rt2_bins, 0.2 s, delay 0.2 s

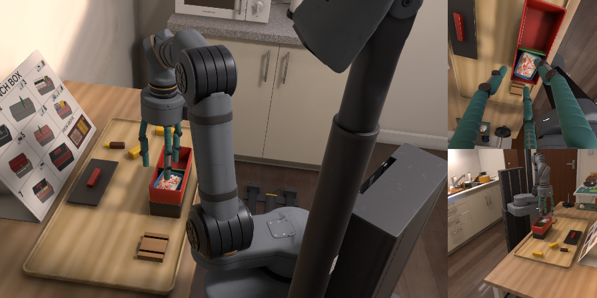R 442 6 962, -3 4 -100, 2 -100 -4, 71. Base. Camera -215 601 1672, 50 -63 -59, -75 -66 7

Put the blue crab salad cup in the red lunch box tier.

0 124 125 117 126 127 124 176 128 128 128
